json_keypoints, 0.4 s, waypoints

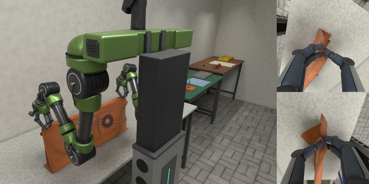R 471 -356 1082, -4 0 -100, -98 -19 4, 0, tips 0 -6 140, 12 9 144, -12 9 144. L 462 246 1083, -4 0 -100, 92 39 -4, 0, tips 0 7 141, 12 -7 143, -12 -6 143. Base. Camera -518 651 1670, 59 -72 -36, -76 -65 3
{"right": {"points": [474.9, -355.9, 1202.3, 480.3, -354.2, 1082.0, 460.7, -358.1, 1082.7], "thumb": [0.0, -5.8, 140.2], "index": [11.5, 9.4, 144.2], "middle": [-11.5, 8.8, 144.1]}, "left": {"points": [466.6, 246.3, 1203.0, 471.3, 249.6, 1082.7, 452.8, 241.9, 1083.4], "thumb": [0.0, 7.0, 141.4], "index": [11.5, -6.9, 143.2], "middle": [-11.5, -5.9, 143.3]}, "base": [0.0, 0.0, 0.000]}

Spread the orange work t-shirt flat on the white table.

{"right": {"points": [476.0, -356.2, 1202.0, 481.4, -354.5, 1081.7, 461.7, -358.3, 1082.5], "thumb": [0.0, 14.9, 127.3], "index": [11.5, -10.6, 134.0], "middle": [-11.5, -9.8, 134.8]}, "left": {"points": [467.6, 246.4, 1202.7, 472.3, 249.8, 1082.4, 453.9, 242.0, 1083.2], "thumb": [0.0, -16.3, 126.6], "index": [11.5, 10.5, 135.1], "middle": [-11.5, 11.2, 135.0]}, "base": [-3.7, 0.0, 0.000]}
